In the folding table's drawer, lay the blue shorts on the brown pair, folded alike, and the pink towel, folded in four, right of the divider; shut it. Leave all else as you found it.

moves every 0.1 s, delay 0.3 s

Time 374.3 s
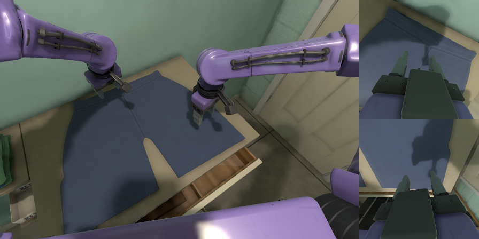C558 R520624331500600499571500571055e594541302 L435619355476594524571500570056e442516277 E492558

B502500486
B502500487
B502500489
L500500499500499500500 B502500491
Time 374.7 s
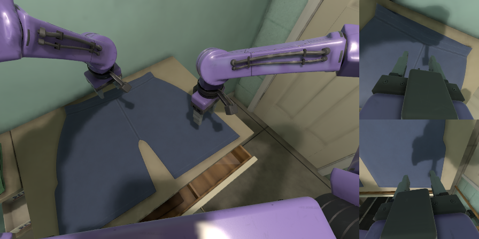C558 R520624331500600500571500571055e594541303 L435619356476594524571500570056e442516277 E492558

L500500500 B501500492
B501500493
B501500494
B500500496
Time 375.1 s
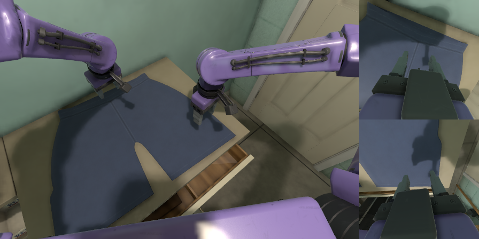C558 R520624331500600499571500571055e594541303 L435619355476594524571500571056e442516276 E492558

hold
hold
hold
hold
